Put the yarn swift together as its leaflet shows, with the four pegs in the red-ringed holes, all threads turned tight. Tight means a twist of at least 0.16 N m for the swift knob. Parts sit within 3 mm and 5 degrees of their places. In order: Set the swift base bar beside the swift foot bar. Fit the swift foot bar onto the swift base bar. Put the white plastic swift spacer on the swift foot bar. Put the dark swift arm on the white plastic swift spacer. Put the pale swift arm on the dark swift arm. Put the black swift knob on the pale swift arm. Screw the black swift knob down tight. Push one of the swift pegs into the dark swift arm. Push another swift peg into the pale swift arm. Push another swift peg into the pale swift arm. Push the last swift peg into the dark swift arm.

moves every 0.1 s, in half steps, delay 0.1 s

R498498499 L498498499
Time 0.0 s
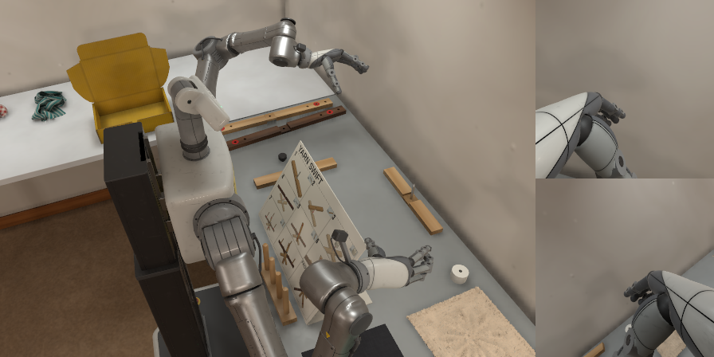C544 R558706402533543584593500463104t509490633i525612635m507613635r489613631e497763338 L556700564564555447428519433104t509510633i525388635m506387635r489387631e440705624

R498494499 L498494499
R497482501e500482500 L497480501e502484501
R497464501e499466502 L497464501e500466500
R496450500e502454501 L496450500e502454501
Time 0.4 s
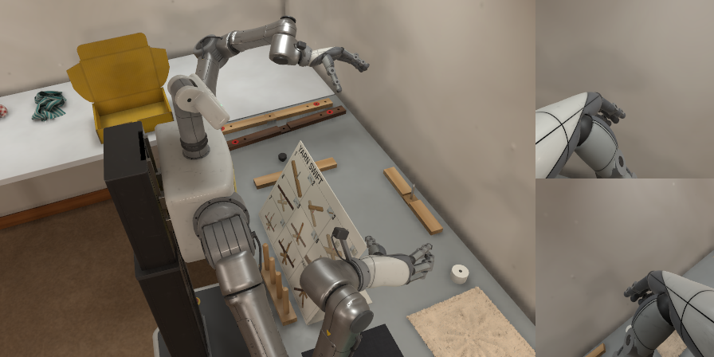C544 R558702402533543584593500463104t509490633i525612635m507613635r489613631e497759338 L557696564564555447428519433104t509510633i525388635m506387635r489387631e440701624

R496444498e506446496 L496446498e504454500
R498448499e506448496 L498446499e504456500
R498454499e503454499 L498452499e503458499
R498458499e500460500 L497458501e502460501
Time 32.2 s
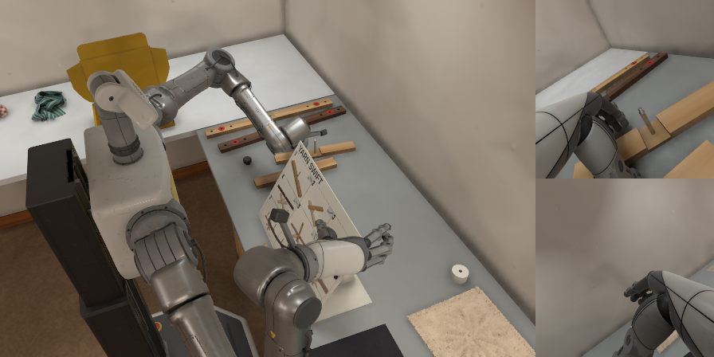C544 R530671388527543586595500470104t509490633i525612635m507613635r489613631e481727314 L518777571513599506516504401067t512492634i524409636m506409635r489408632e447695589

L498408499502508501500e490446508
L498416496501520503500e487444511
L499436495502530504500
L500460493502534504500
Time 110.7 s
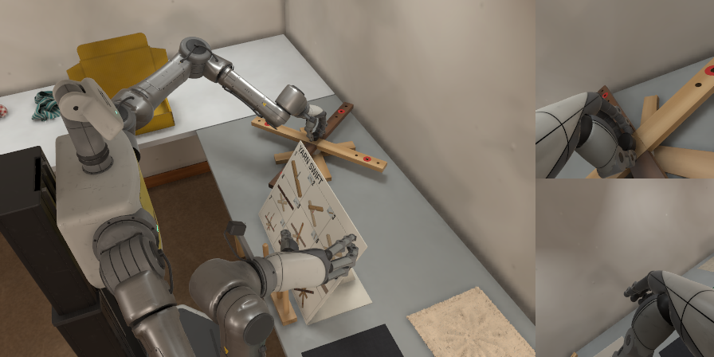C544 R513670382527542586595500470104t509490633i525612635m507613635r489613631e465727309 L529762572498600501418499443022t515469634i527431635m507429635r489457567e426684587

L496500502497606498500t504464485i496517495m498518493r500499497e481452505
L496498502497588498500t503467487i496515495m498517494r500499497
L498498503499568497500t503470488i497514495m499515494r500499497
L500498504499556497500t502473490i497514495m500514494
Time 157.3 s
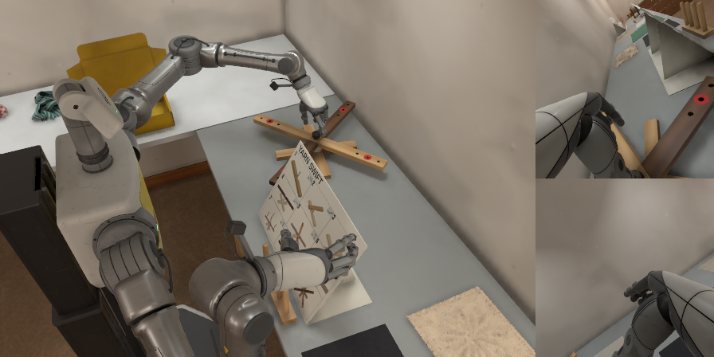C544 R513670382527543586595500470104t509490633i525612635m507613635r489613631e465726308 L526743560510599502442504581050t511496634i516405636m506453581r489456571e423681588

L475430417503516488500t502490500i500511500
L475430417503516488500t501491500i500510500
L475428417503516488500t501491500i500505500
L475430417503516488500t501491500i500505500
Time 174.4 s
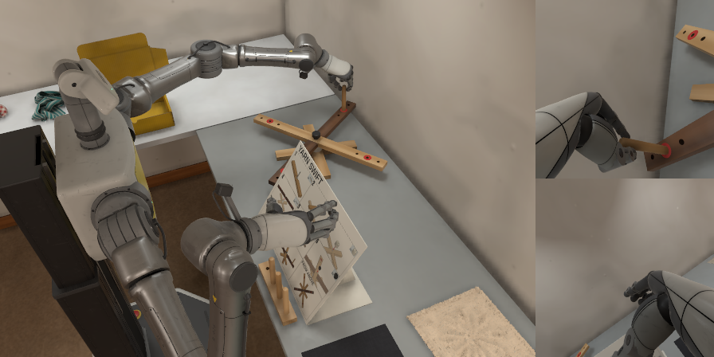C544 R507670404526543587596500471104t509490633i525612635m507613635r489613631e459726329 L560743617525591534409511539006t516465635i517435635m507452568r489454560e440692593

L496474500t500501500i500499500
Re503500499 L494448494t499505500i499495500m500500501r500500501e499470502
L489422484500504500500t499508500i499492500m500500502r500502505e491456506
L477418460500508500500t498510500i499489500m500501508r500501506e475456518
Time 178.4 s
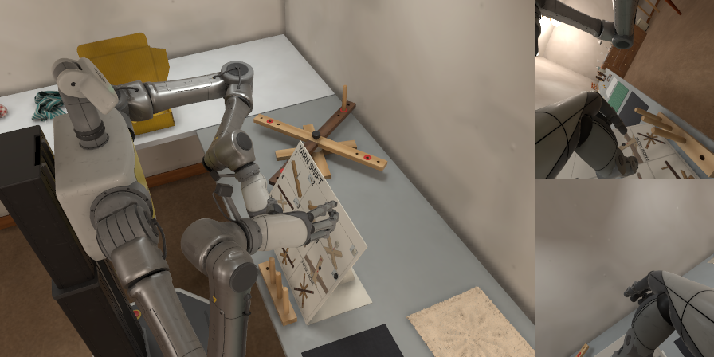C544 R507671404526543587596500471104t509490633i525612635m507613635r489613631e459726329 L489738438541591493490512599024t514477634i516421635m507453580r489457571e468699553

L490548470
L495530492498502499500
L497512501498502499500
hold
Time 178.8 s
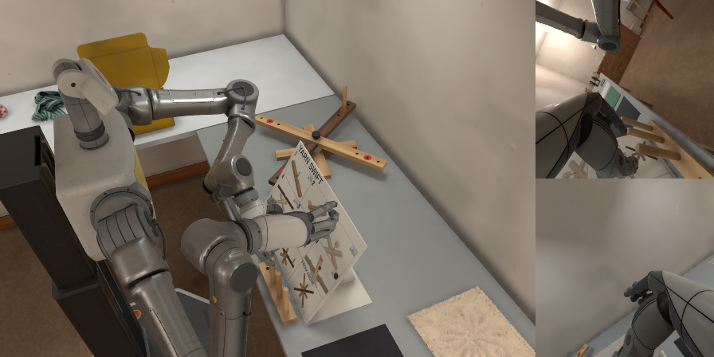C544 R507671404526543587596500471104t509490633i525612635m507613635r489613631e459726329 L487747432541591492494512599024t514477634i516421635m507453580r489457571e468705549

hold
hold
hold
L498498503
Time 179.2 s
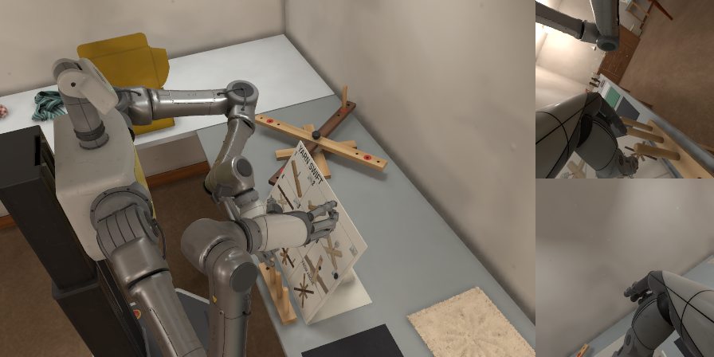C544 R507671404526542587596500471104t509490633i525612635m507613635r489613631e459726329 L487747432542591491494512599024t514477634i516421635m507453580r489457571e468705549

hold
L498498503
hold
hold
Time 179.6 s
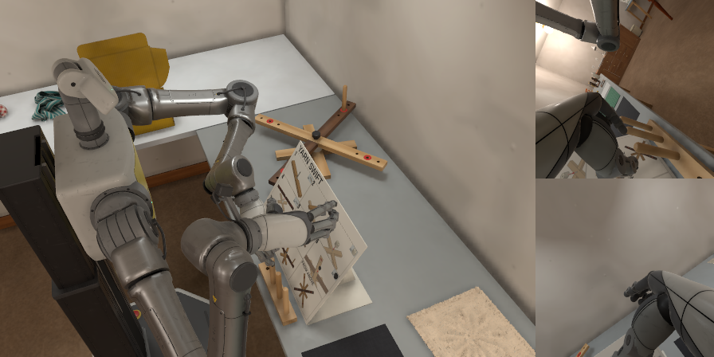C544 R507671404526543587596500471104t509490633i525612635m507613635r489613631e459726329 L488747432542591491494512599024t514477634i516421635m507453580r489457571e468705550

L496516502t500498500i500502500
L498530503t501495500i500505500
L498532503t501495500i500505500
L496524502t501495500i500505500
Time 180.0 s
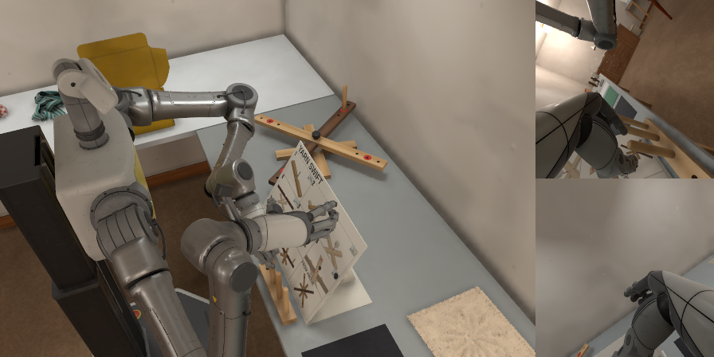C544 R507671404526543587596500471104t509490633i525612635m507613635r489613631e459726329 L488752433541591491494512599018t515473634i516425636m507453580r489457571e467709550

L497514501t501496500i500505500
L497504501t501496500i500505500
Lt500496500i500505500
Lt500496500i500506500
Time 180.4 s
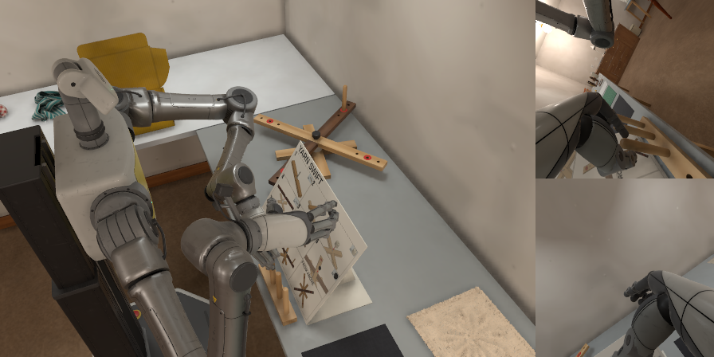C544 R507671404526543587596500471104t509490633i525612635m507613635r489613631e459726329 L487754433541591491494512599010t516468634i516431636m507453580r489457571e466711550

Lt501496500i501506500
Lt501496500i501506500
Lt501496500i501506500
Lt500497499i500504498
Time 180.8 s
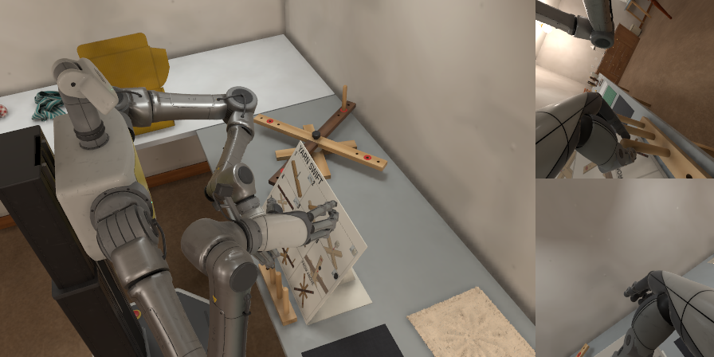C544 R507671404526543587596500471104t509490633i525612635m507613635r489613631e459726329 L487754433542591491494512599005t516465634i517436636m507453580r489457571e466711550

Lt500493498i501508497m500500498r500499498
L497496501t501488496i502511495m500500496r500500497
L497480501t501488496r500500497
L499460502t501488497i502511497m500500497r500500497
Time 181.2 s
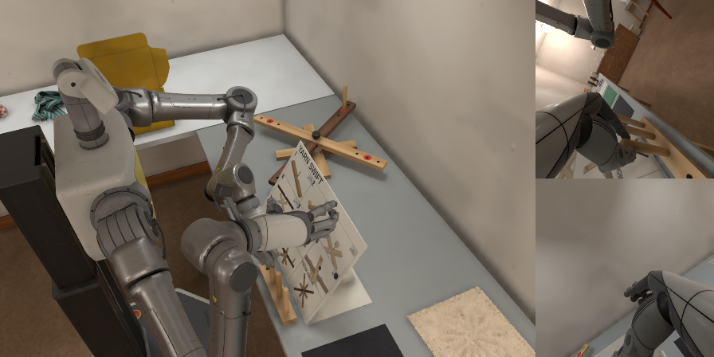C544 R507671404526543587596500471104t509490633i525612635m507613635r489613631e459726329 L488752433542591491494512599003t516464634i517437635m507452576r489457568e467710550

L503432507t501489497m500500497r500500497
L510408511t501489497m500500497r500500497
L523398521500498500500t501489497m500500497r500499497
L536400529500496500500t501489497i501511496m500500497r500499497
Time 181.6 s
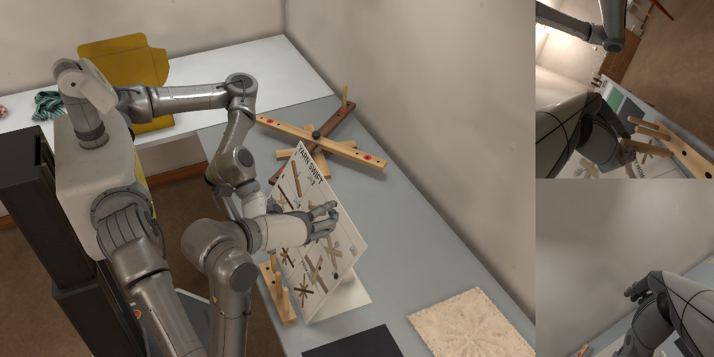C544 R507671404526542587596500471104t509490633i525612635m507613635r489613631e459726330 L490735435542590492494512599003t516464634i518437636m507452573r489456564e469695552

L546402535502496501500e494396529
L547404538502496501500t501488496m500500497r500499497e487396525
L547402538500496500500e482408526
L547402538500496500500e479414520
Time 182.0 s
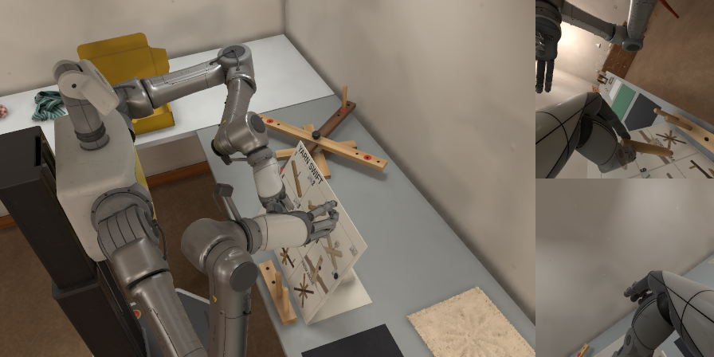C544 R507671404526543587596500471104t509490633i525612635m507613635r489613631e460726329 L501715443541591493491512599003t516464634i517437636m507452569r489455561e466674558

L547404538500496500500t501489497m500499498r500499499e477418514
L547404538500496500500
L547404538500496500500
L547404538500496500500t501488496
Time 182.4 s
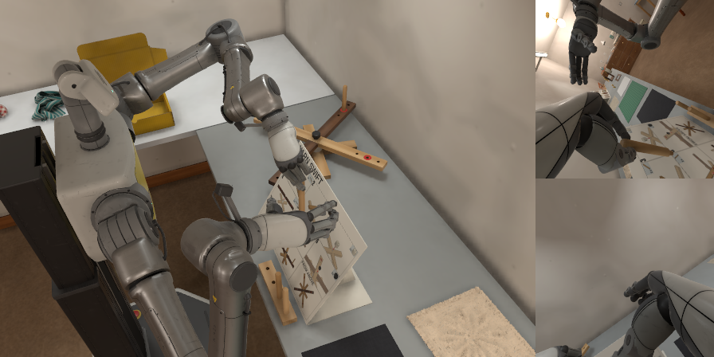C544 R507670404526542587596500471104t509490633i525612635m507613635r489613631e460726329 L512694451541591494488512599004t516465634i517438635m507451568r489454560e461658561

L549406539500494500500
L549408542
L553420551502494501500
L558438566502494501500
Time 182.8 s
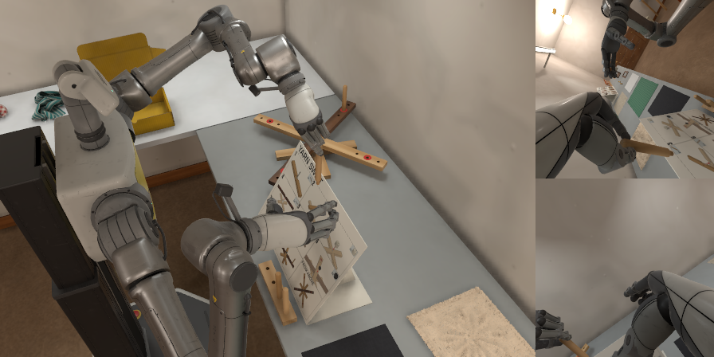C544 R507670404526542587596500471104t509490633i525612635m507613635r489613631e460726329 L523676460541591496484511598004t516464634i517438635m507451568r489454560e458649561

L560474579501494498500
L557510586501492498500e494520525
L550538587501492498500e496532530
L541556583501494498500e495542535
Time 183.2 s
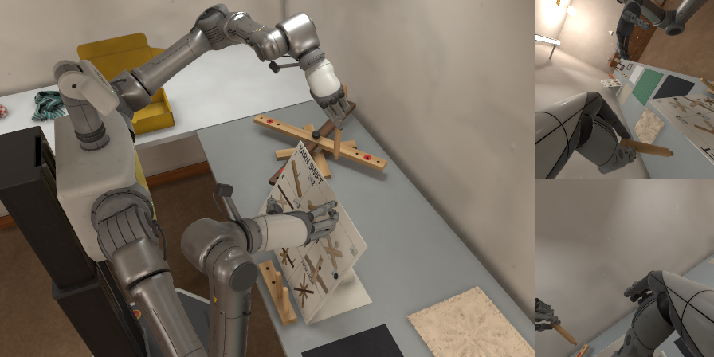C544 R507670404526543587596500471104t509490633i525612635m507613635r489613631e460726329 L536676477541591498480511597004t516464634i517438635m507451568r489454560e456653567

L537566581500494500500e496546533
L538568579500494500500
L537566578501494498500
L537566581501494498500
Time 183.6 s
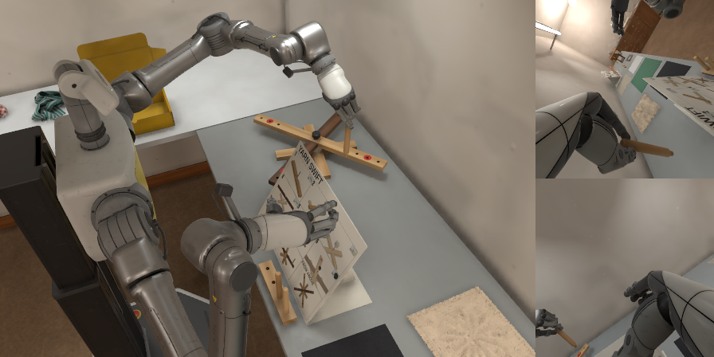C544 R507671404526543587596500471104t509490633i525612635m507613635r489613631e460726329 L545691494541591500476511596004t516464634i517438635m507451568r489454560e454663574

L537566578500494500500
L537568578502494501500
L537566578503494499500e498538511
L538566579501492498500e499538509
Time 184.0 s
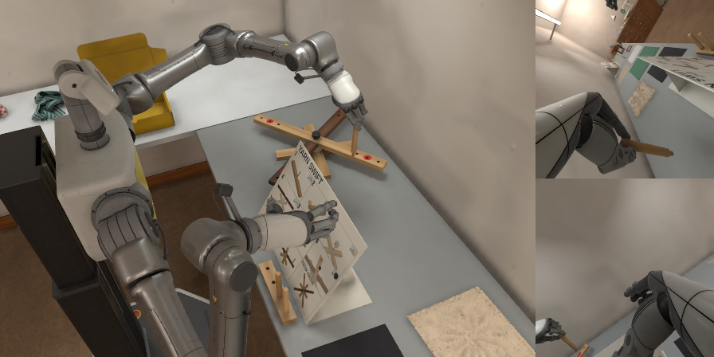C544 R507671404526543587596500471104t509490633i525612635m507613635r489613631e460726329 L554705511541591502472510595004t516464634i517438635m507451568r489454560e453673578

L537566581501492498500e501540505
L537568578501494498500
L537568578501494498500
L537566578500494500500
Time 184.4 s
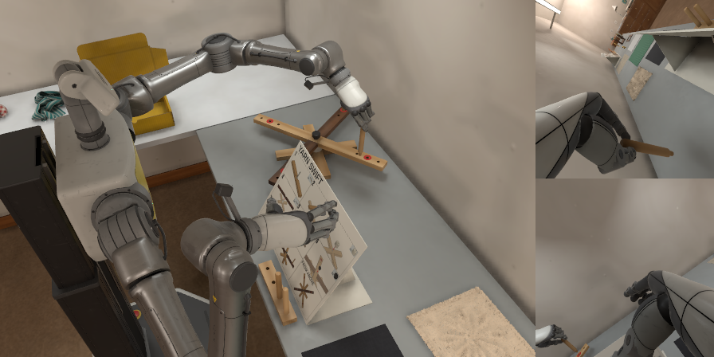C544 R507670404526543587596500471104t509490633i525612635m507613635r489613631e460726329 L563720528541591504468510594004t516464634i517438635m507451568r489454560e454682579

L536564576502494501500
L534560572503494499500
L525546555
L515530537501498498500
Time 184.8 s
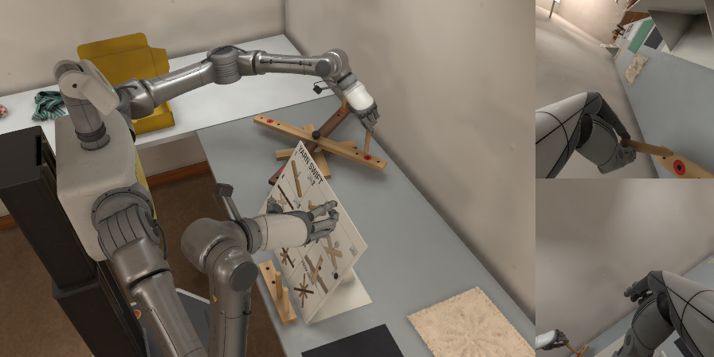C544 R507671404526543587596500471104t509490633i525612635m507613635r489613631e460726329 L570734543540591506464510593004t516464634i517438635m507451568r489454560e457690575

L506510518501498498500
hold
L496498500
hold
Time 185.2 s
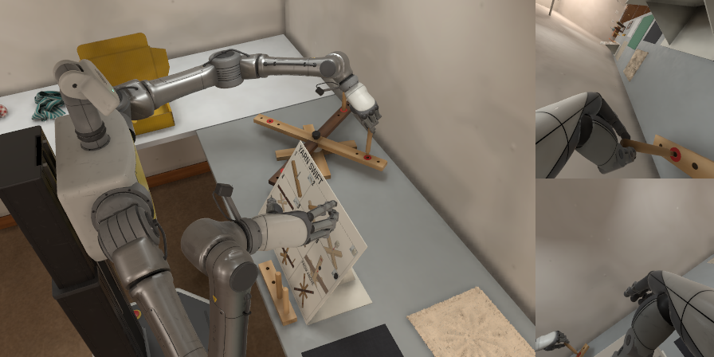C544 R507670404526543587596500471104t509490633i525612635m507613635r489613631e460726329 L571735545541591507464509593004t516464634i517438635m507451568r489454560e457691575

hold
hold
L496500502
L495504501501500503500
L493506503501500505500
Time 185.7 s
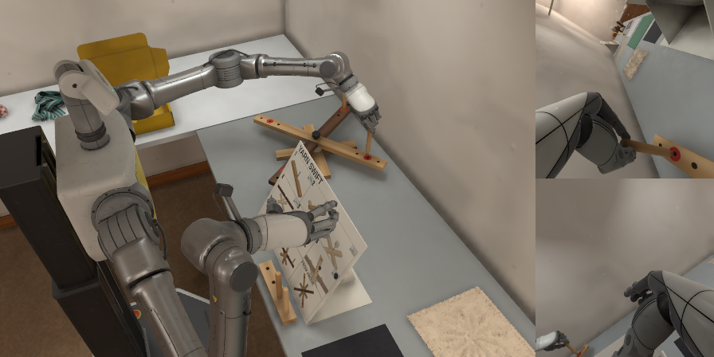C544 R507670404526543587596500471104t509490633i525612635m507613635r489613631e460726329 L571736546540591507464509593004t516464634i517438635m507451568r489454560e457691574

L495508501
L500510500501500503500
L503514499
L501516498
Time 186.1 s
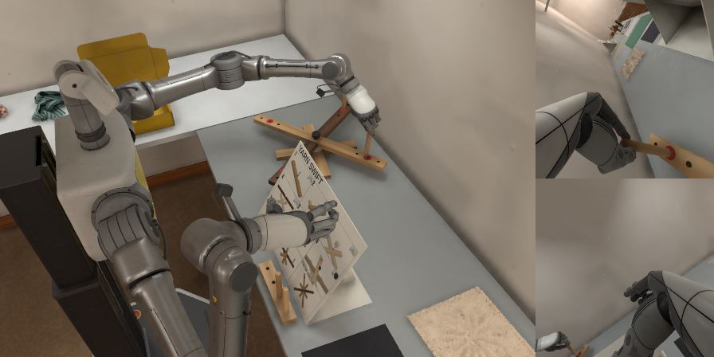C544 R507670404526543587596500471104t509490633i525612635m507613635r489613631e460726329 L571738546538592507464507593004t516464634i517438635m507451568r489454560e458692573

L496518500
L493510503
Le503500495
hold
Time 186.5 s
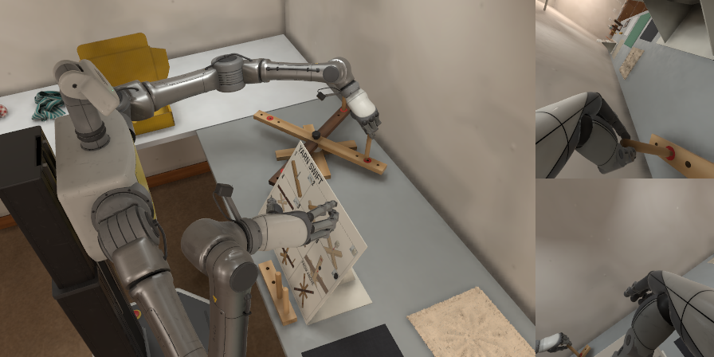C544 R507670404526543587596500471104t509490633i525612635m507613635r489613631e459726329 L571741546538592507464507593004t516464634i517437635m507451568r489454560e459693572

L497500501
hold
L497494501
L497488501
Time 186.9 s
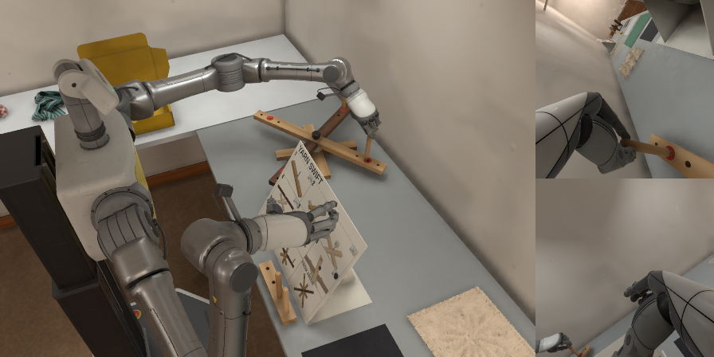C544 R507671404526542587596500471104t509490633i525612635m507613635r489613631e459726329 L571741545538592507464507593004t516464634i517437635m507451568r489454560e459693572

L496482502
L495478501
L496478500
L496482500
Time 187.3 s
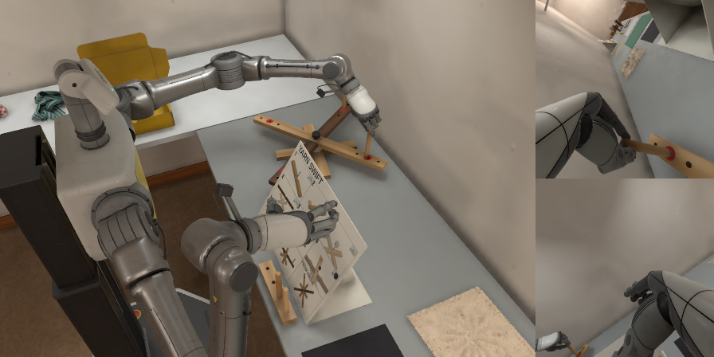C544 R507670404526543587596500471104t509490633i525612635m507613635r489613631e459726329 L571737546538592508464507593004t516464634i517437635m507451568r489454560e459691572

L497488501
hold
hold
hold
hold
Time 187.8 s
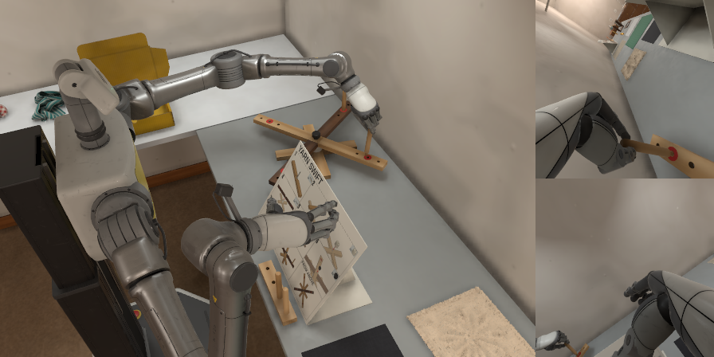C544 R507671404526543587596500471104t509490633i525612635m507613635r489613631e459726329 L571736546538592507464507593004t516464634i517437635m507451568r489454560e459690572

hold
L494498499
hold
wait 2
L495500501499500495500
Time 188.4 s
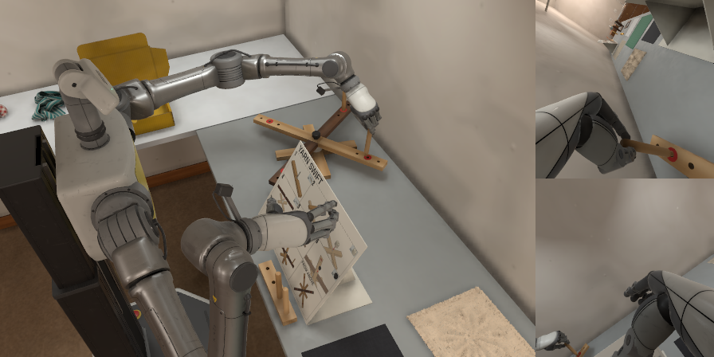C544 R507670404526543587596500471104t509490633i525612635m507613635r489613631e459726329 L571736545538592508463507593004t516464634i517437635m507451568r489454560e459690573

L493502503496500491500
L491502506496500491500
L491504506496500491500e489510514
L496506502e498506503
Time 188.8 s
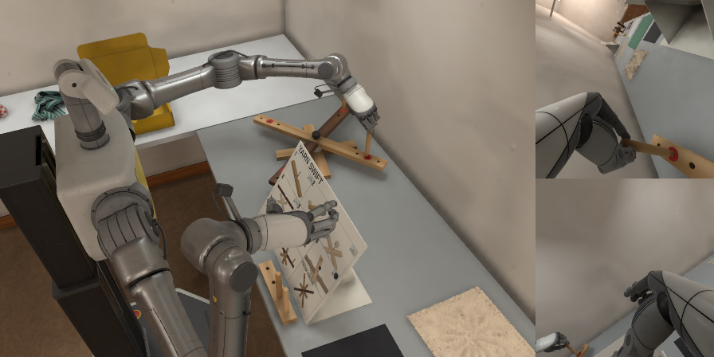C544 R507670404526543587596500471104t509490633i525612635m507613635r489613631e459726329 L571737546543590505464512593004t516464634i517437635m507451568r489454560e455693577

L502508501
L505508496
L504508498
L501508498t501489497
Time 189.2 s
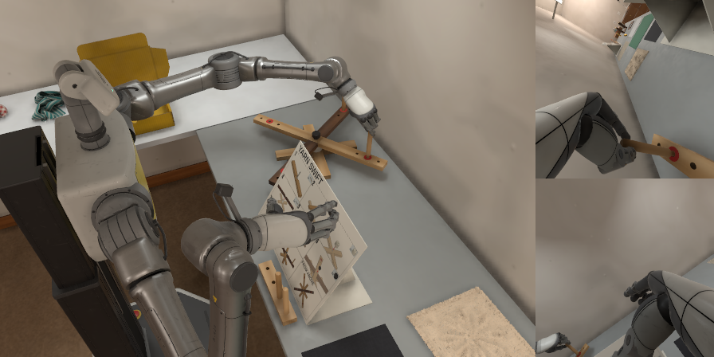C544 R507671404526543587596500471104t509490633i525612635m507613635r489613631e460726329 L572739546544590505464512593004t516464634i517437635m507451568r489454560e456694576

L500506500
L495508501
L491510504
L492506502
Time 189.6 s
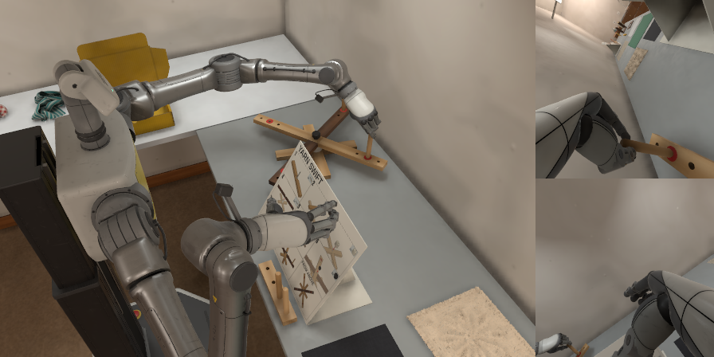C544 R507671404526543587596500471104t509490633i525612635m507613635r489613631e460726329 L572742546544590505464512593004t516464634i517437635m507451568r489454560e456695576

hold
L496498500
hold
Lt501491498i501508498
L497500501t500497499i500503499
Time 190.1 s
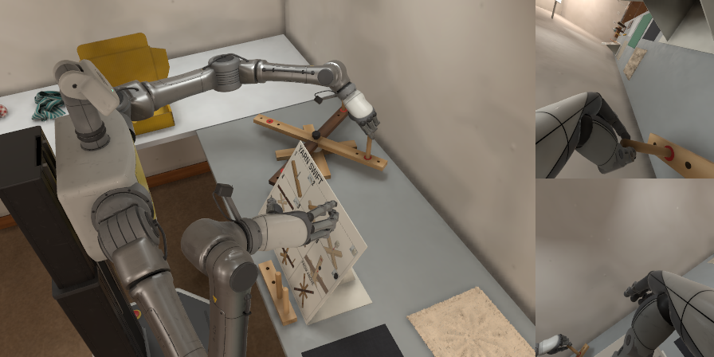C544 R507671404526543587596500471104t509490633i525612635m507613635r489613631e460726329 L571742546544590505464512593004t516464634i517437636m507451568r489454560e456695576

L497502501t500501500i500500499
Li500499500
L496496502t500501500i500499500
L496480502i500499500
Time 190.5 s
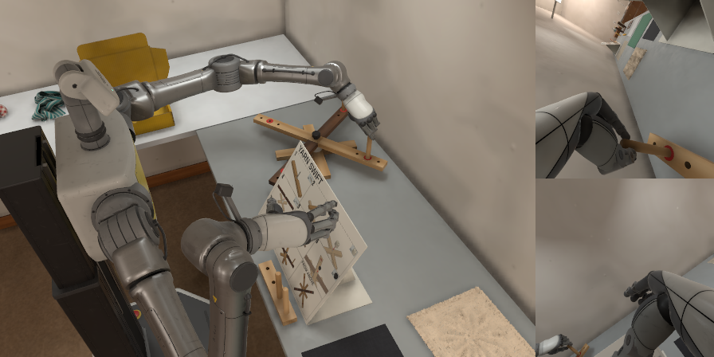C544 R507671404526543587596500471104t509490633i525612635m507613635r489613631e460726329 L572742546544590505464512593007t516466634i517435636m507451567r489454560e456696576

L496462500t500503500i500497500
L490434489t499506500i499492500m500501503r500501503
L480418476t498509500i499489500m500501505r500501506e493456512
L465426450497500501500t498510500i499489500m500501508r500501507e485458521
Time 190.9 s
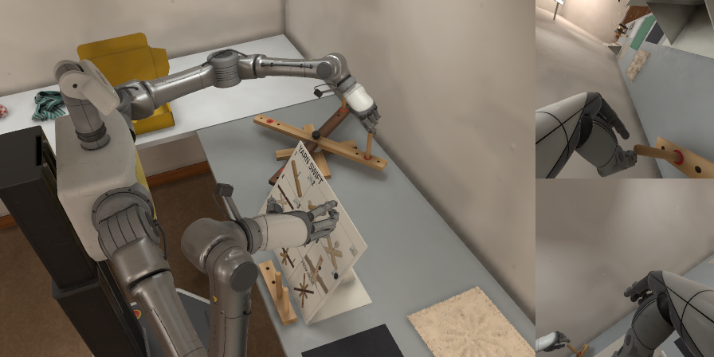C544 R507671404526542587596500471104t509490633i525612635m507613635r489613631e459726329 L570730543544590505464512593016t515472634i516428636m507452570r489455563e455689578

L449452427495500501500t499506500m499500505r500501506e480470525
L441468413493500500500t500502500i500497500m499499504r500501505
L440474410493500500500m500500502
L438476409492502502500m500500502r500501502
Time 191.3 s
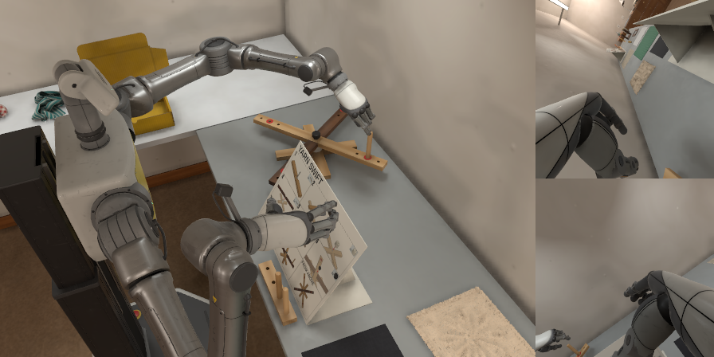C544 R507670404526542587596500471104t509490633i525612635m507613635r489613631e459726329 L559722525544590502464516592025t514478634i516421636m507452576r489456570e450683584

L440476410493502503500m500500502
L440474410493502503500m500500502e501484498
L439476407493500500500m500500502e502486497
L440476410493500500500e508492491
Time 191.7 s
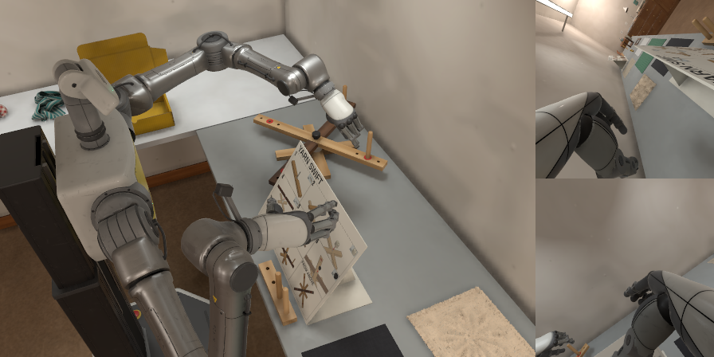C544 R507670404526542587596500471104t509490633i525612635m507613635r489613631e459726329 L548718508542591499464518591025t514478634i516421636m507452578r489457571e449681585

L440476410493502503500m500500502e514496485
L440476410493502503500e515496483
L438476409493502500500
L440476410493500500500
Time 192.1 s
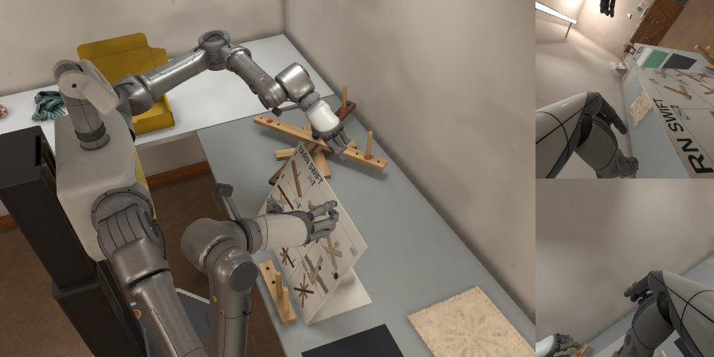C544 R507671404526543587596500471104t509490633i525612635m507613635r489613631e460726329 L534712485542591494464523591025t514478634i516421636m507453580r489457571e452679581

L442474411495500501500
L441476413495502501500
L443478416495502501500
L456484438495500501500
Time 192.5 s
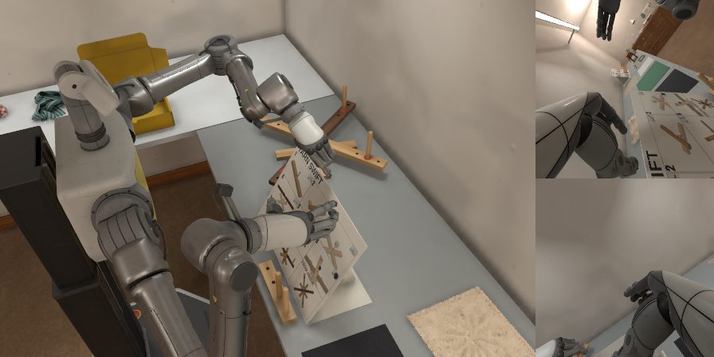C544 R507671404526543587596500471104t509490633i525612635m507613635r489613631e460726329 L522707466541591490464526590025t514478634i516421636m507453580r489457571e458680574

L472488462
L484492483
L493496496
hold
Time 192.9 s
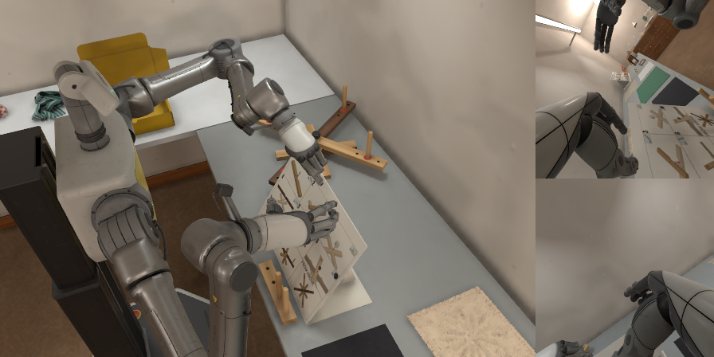C544 R507670404526543587596500471104t509490633i525612635m507613635r489613631e460726329 L518706461540591489464527589024t514478634i516421636m507453580r489457571e460680571

hold
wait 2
B498498500
B491492500
B482483500
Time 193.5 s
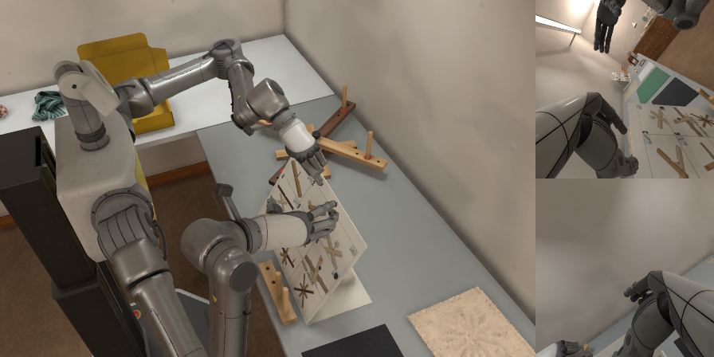C544 R506671403526543586596500471104t509490633i525612635m507613635r489613631e459726327 L518706460540591489464527589024t514478634i516421636m507453580r489457571e459680569

B472474500
B465467500
L494498494500500500500 B459461499
B455458499
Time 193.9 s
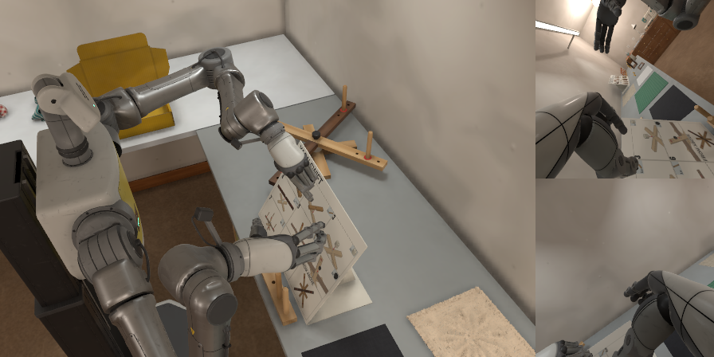C544 R496670384526542587596500471104t509490633i525612635m507613635r489613631e449726310 L508706441540591489464527589024t514478634i516421636m507453580r489457571e450680552

B454457500
B455457500
B458460499
B464466499
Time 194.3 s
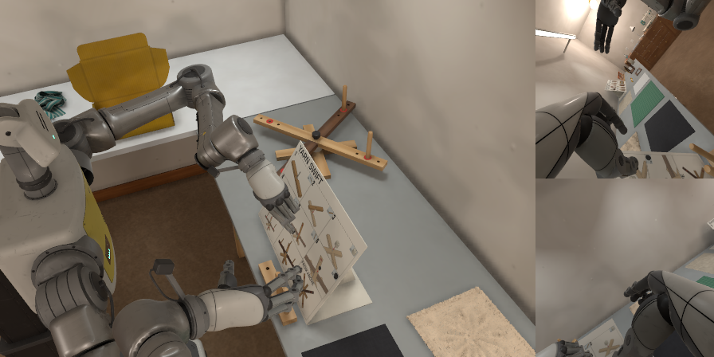C544 R484670360527542587596500471104t509490633i525612635m507613635r489613631e437726286 L496706418540591489464527589024t514478634i516421636m507453580r489457571e438680529

B471473499
B479481500
B489490500
hold
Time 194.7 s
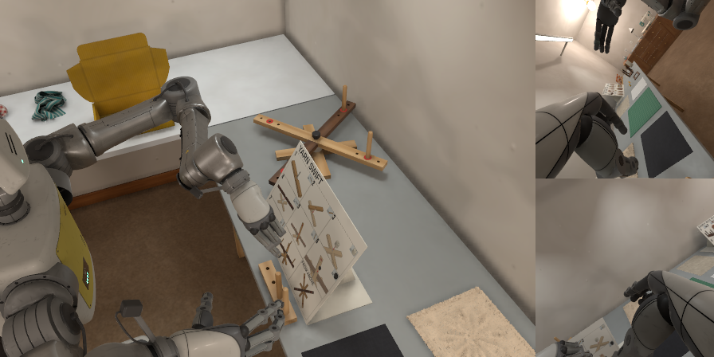C544 R478670349527542587596500471104t509490633i525612635m507613635r489613631e431726275 L490706406540591489464527589024t514478634i516421636m507453580r489457571e431681518

hold
hold
hold
hold
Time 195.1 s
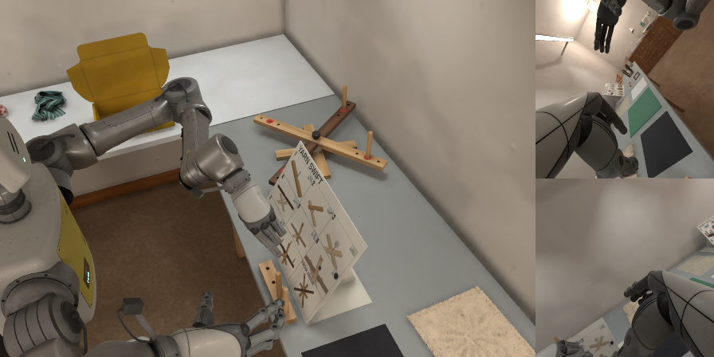C544 R479671350527543586596500471104t509490633i525612635m507613635r489613631e431726275 L490706407540591489464527589024t514478634i516421636m507453580r489457571e432680517

hold
hold
hold
hold
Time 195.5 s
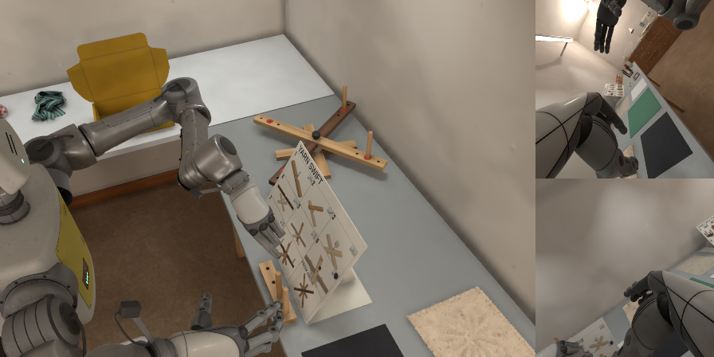C544 R479671350527543587596500471104t509490633i525612635m507613635r489613631e431726275 L490706407540591489464527589024t514478634i516421636m507453580r489457571e432680517

L496500502
L497514505
L499534513
L500562523
